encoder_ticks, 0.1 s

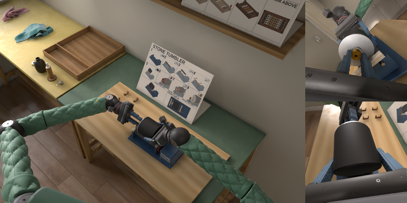R joints 78 35 -78 116 -104 46 -4, 703 124 107, 21 78 -59, 98 -15 16, 96. L joints 61 62 -67 103 -14 60 -152, 717 217 107, -15 -99 -1, -47 8 -88, 23. Torso joints 465. Base. Camera -13 -311 1248, 57 35 -74, 52 -86 0
2930,2442,1164,3370,870,2567,2004,96,2739,2750,1285,3219,1885,2733,315,23,465,0,0,2048

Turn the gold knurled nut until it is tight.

2930,2442,1164,3370,873,2567,2000,87,2748,2752,1271,3218,1892,2731,345,38,466,0,0,2048
